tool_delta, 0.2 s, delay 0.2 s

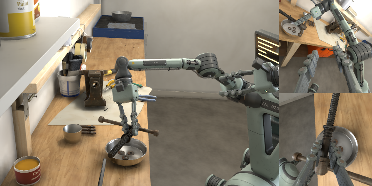R -3 570 1013, 18 81 -56, -89 38 26, 19. L 308 385 1019, -72 43 54, 7 -74 67, 42. Camera 678, 2 39 92, 100 -5 0

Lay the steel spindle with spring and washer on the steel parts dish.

R511515512499494503482 L500501500500500500500
